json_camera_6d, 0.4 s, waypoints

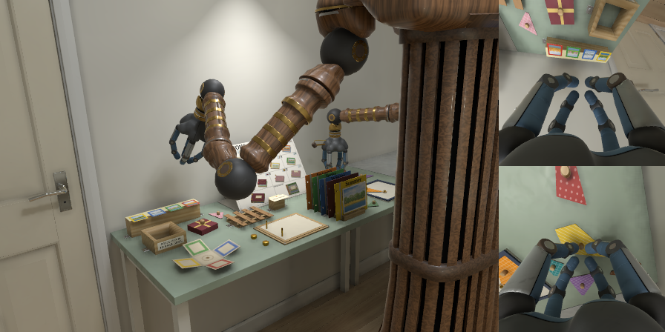R 445 23 2069, 5 96 26, 62 -24 75, 24, tips 0 -22 178, 21 0 179, 0 21 178, -21 0 179. L -240 -33 1459, -41 76 50, 1 55 -84, 24, tips 0 22 179, 22 0 179, 0 -22 179, -21 0 179. Camera 646, -5 -96 -27
{"right": {"position": [0.445, 0.023, 2.069], "rotation": [-0.784, -0.124, 0.609, 0.619, -0.236, 0.749], "gripper": 0.024, "thumb": [0.000, -0.022, 0.178], "index": [0.021, 0.000, 0.179], "middle": [0.000, 0.021, 0.178], "ring": [-0.021, 0.000, 0.179]}, "left": {"position": [-0.240, -0.033, 1.459], "rotation": [0.910, 0.339, 0.238, 0.014, 0.549, -0.835], "gripper": 0.024, "thumb": [0.000, 0.022, 0.179], "index": [0.022, 0.000, 0.179], "middle": [0.000, -0.022, 0.179], "ring": [-0.021, 0.000, 0.179]}}

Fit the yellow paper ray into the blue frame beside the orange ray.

{"right": {"position": [0.444, 0.053, 2.075], "rotation": [-0.787, -0.134, 0.602, 0.615, -0.243, 0.750], "gripper": 0.024, "thumb": [0.000, -0.022, 0.178], "index": [0.021, 0.000, 0.179], "middle": [0.000, 0.022, 0.178], "ring": [-0.021, 0.001, 0.178]}, "left": {"position": [-0.240, -0.032, 1.459], "rotation": [0.910, 0.339, 0.238, 0.014, 0.549, -0.835], "gripper": 0.024, "thumb": [0.000, 0.022, 0.179], "index": [0.022, 0.000, 0.179], "middle": [0.000, -0.022, 0.179], "ring": [-0.022, 0.000, 0.179]}}
